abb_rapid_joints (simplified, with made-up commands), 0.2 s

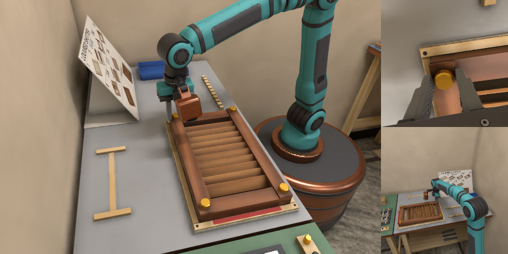R joints -19 10 97 0 72 -80, 716 221 69, 0 0 -100, -99 -16 0, 32. Camera 793 966 607, -13 -77 -62, -99 16 2
MoveAbsJ [-18.8,10.3,97.1,-0.3,72.2,-80.2], v10, fine, tool0;
g_MoveTo 31.6;

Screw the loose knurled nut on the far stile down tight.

MoveAbsJ [-18.7,10.4,96.9,-0.1,72.6,-111.3], v10, fine, tool0;
